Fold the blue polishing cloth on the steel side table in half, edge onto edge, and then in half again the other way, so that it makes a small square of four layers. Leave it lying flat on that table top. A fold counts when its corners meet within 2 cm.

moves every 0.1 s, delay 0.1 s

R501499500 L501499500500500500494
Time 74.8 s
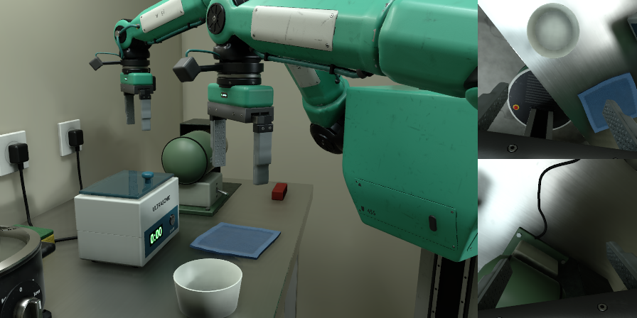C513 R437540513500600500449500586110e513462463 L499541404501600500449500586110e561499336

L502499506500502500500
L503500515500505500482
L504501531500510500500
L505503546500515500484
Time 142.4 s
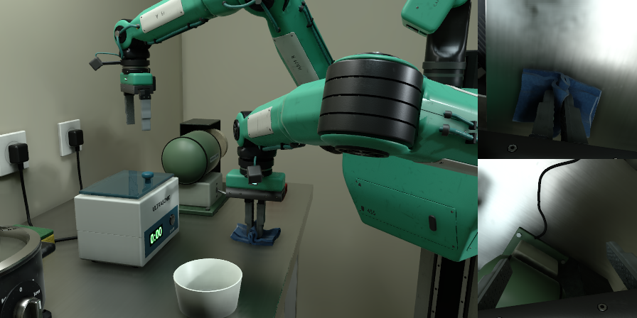C513 R437541513500600500449500586110e513463463 L508587453501600500403500525009e536511367

L501477499501500505500
L501473499502500509500
L498478500502499511500
L494487500503499513500
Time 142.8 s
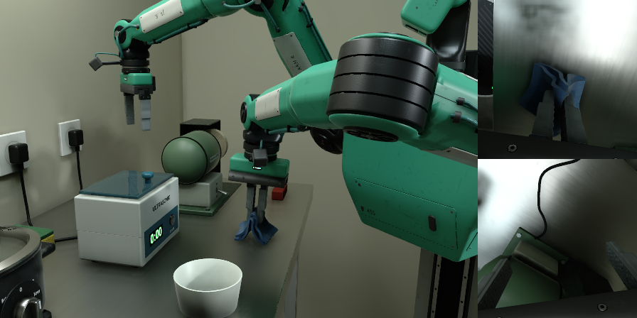C513 R437540513501600500449500586110e513463463 L508577453492600502403492525008e538506365

L488490501505500519500
L483489500507500526500
L481489500508499531500
L480491500508499533500
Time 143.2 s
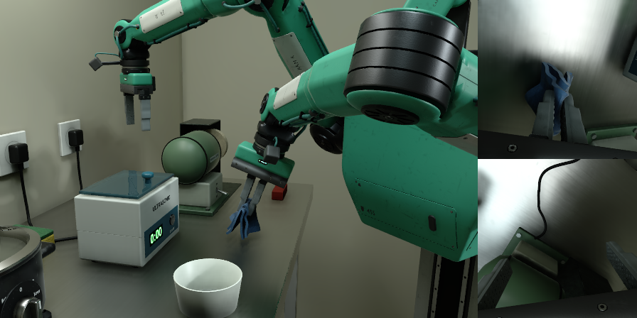C513 R437541513501600500449500586110e513463463 L501573453457590510413456521008e543499360

L479494501509500534500
L479497501509500533500
L482500501508500529500
L485500501506500525500
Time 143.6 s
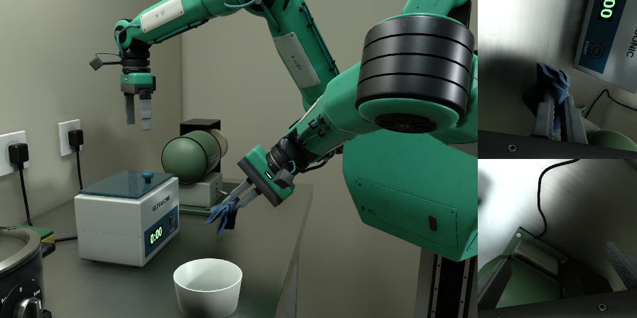C513 R437540513500600500449500586110e513463463 L493572454426564518437423515008e543502357

L490500501504500519500
L495500501503500512500
L498499500502500506500
hold
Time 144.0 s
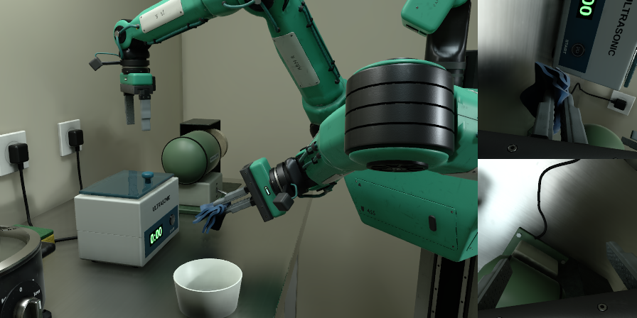C513 R437541513501600500449500586110e513463463 L489573454413545521456411510008e540512356

hold
L501499500500500501500
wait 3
L502499499
L506503499500500501500
L510508498
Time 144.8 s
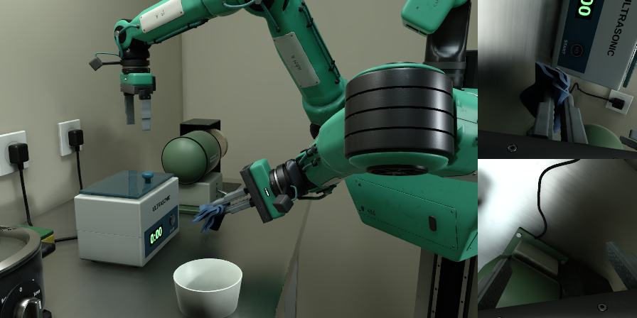C513 R437541513500600500449500586110e513463463 L489573454413544521457410510008e540513356

L514510497500500499500
L517510496499500497500
L518510495498500495500
L517510496498500494500e502495497
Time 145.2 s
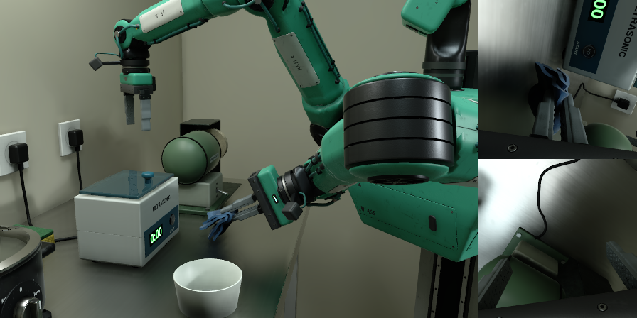C513 R437541513501600500449500586110e513463463 L493577453414546521455411511008e540516355

L515508496498500493500
L513506497498500492500
L508502498499500494500
L504500499
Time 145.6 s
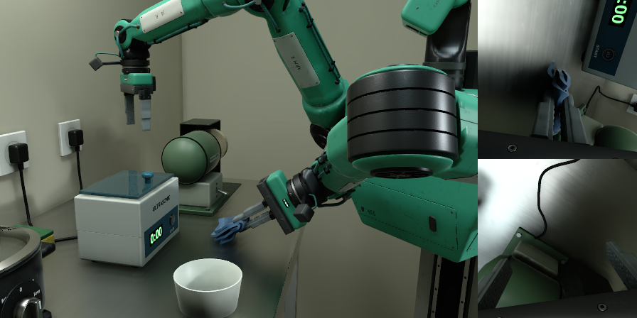C513 R437541513501600500449500586110e513463463 L499580451419555519447416513008e541514355

hold
hold
L501500500500500499516
L502501500499500497538
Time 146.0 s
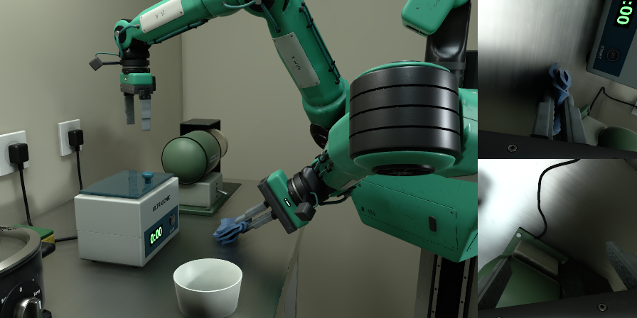C513 R437541513500600500449500586110e513463463 L500581451420557519445418513008e541513355

L504500499496500488500
L508497498494501478531
L512495497493500472500
L517496496493500470506
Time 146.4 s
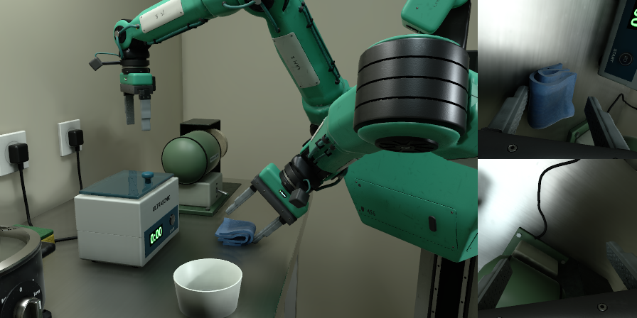C513 R437541513501600500449500586110e513463463 L502580451435574516428433518068e543507356

L515492497493500470500
L512489497492500468473
L504488500492500469500
L495488504493500471460
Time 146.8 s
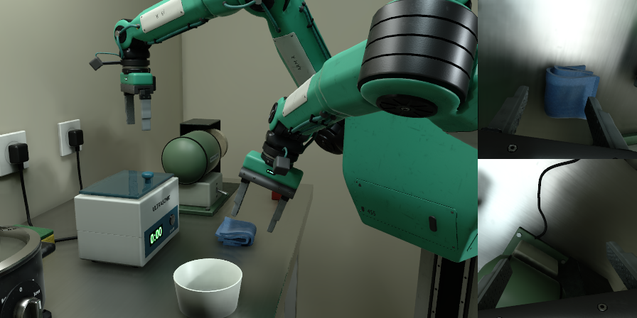C513 R437540513500600500449500586110e513463463 L506576449478598505405478523045e543498361

L488493512495500479469
L487497517497500487500
L492499513499500494500
hold
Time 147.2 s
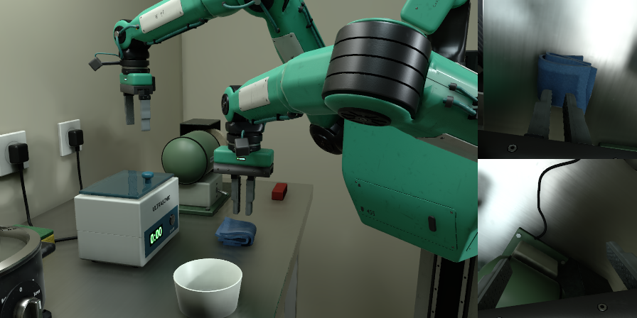C513 R437541513501600500449500586110e513463463 L501575455501600500403501524014e537503371

hold
hold
L498505504500500501508
L494510508
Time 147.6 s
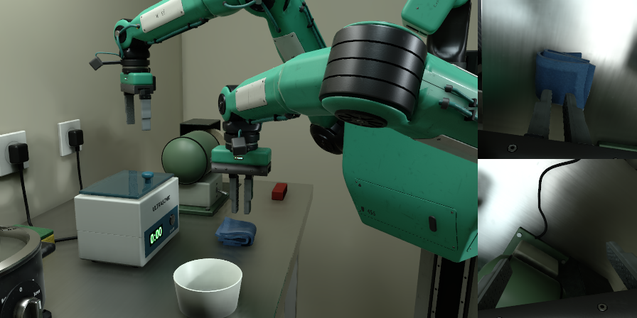C513 R437540512500600500449500586110e513463463 L501575455501600500403500524015e537503371

L495515508500501501500
L497516505
L499516502
L501513500
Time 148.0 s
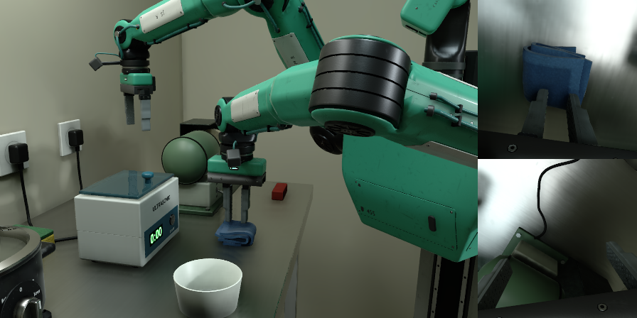C513 R437541513501600500449500586110e513463463 L498581458500600500403500525022e535506374

L502510500
L502505500
L501495500
L501485499
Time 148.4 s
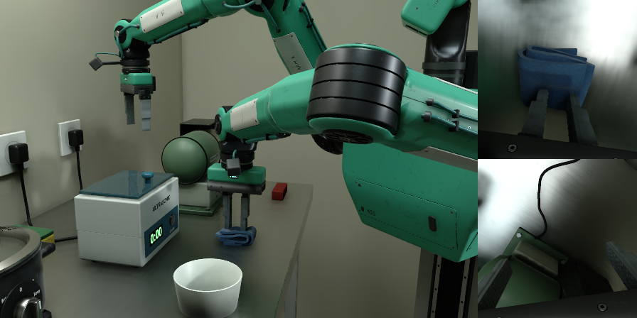C513 R437541513500600500449500586110e513463463 L498584458500600500403500525022e534508374

L503479494
L505478488
L505483484
L503490484
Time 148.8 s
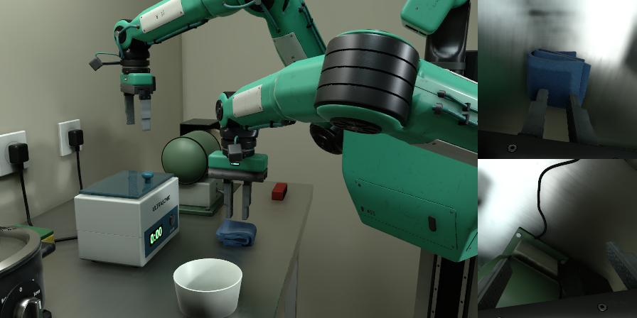C513 R437541513501600500449500586110e513463463 L499577455499600500403499525022e536505372

L502496490
L501498497
hold
hold
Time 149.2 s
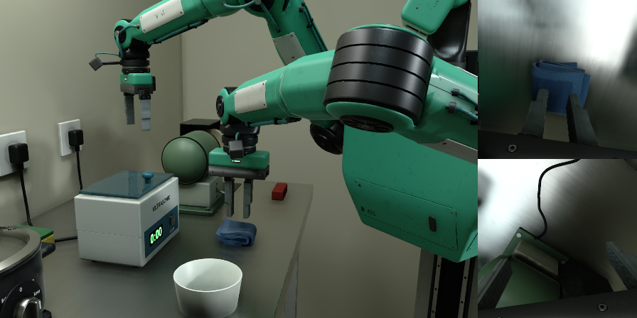C513 R437541513501600500449500586110e513463463 L500575452500600500403500525022e538504368

L501498500500505500506
L500498500501511501522
L499498501502520501500
L498498501502527502518
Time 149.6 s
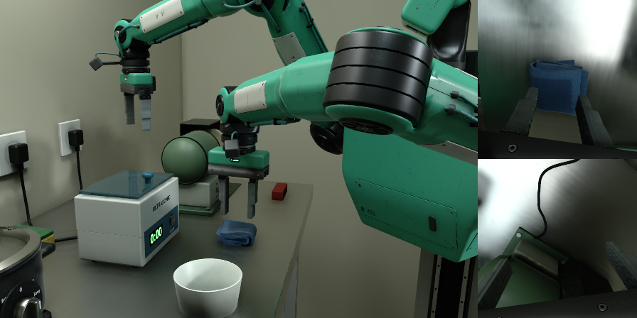C513 R437541513500600500449500586110e513463463 L499575452499600501406499535044e538504368

L496499501502532502500
L496501502503533502518e497512497
L496501503503534502500
L497502502503535502515
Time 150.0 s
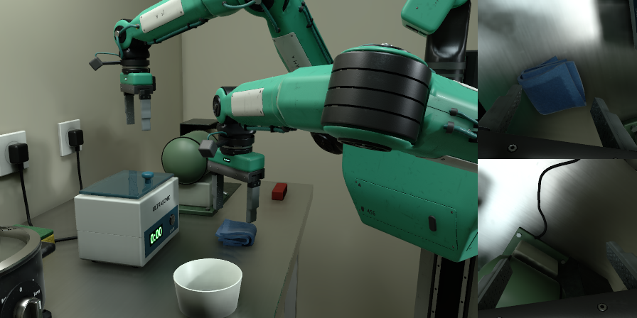C513 R437540513500600500449500586110e513463463 L497575453498600506432495573081e537509366

L498503502503535502500
L499503502503535502500
L499503501503535502500
L500504501502533502500
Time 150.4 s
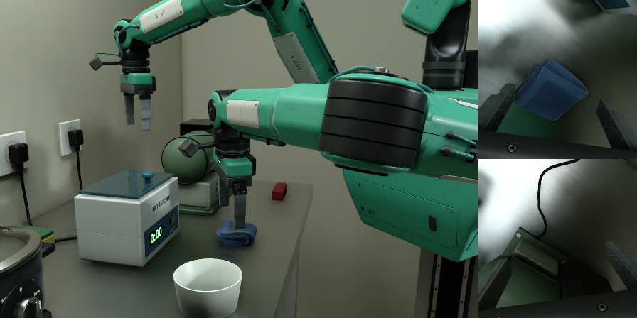C513 R437541513501600500449500586110e513463463 L496577454500599511483489598096e536517363

L500503500502529501500
L501503500502525501500
L502502500502518501500
L502502500501511501500
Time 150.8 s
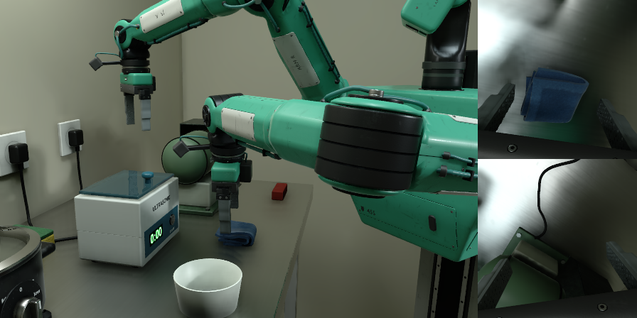C513 R437541513500600500449500586110e513463463 L495578454503599513517486598096e535521363

L502507500500505501500
L501513500
L501514500500500500500
L501512499500500500496
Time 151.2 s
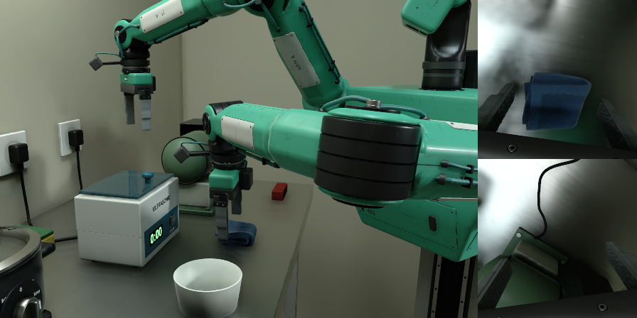C513 R437541513500600500449500586110e513463463 L495583454503599514524486596096e535525363

L502507499
L502503500500500500491
L501501500
L501501500500500500493
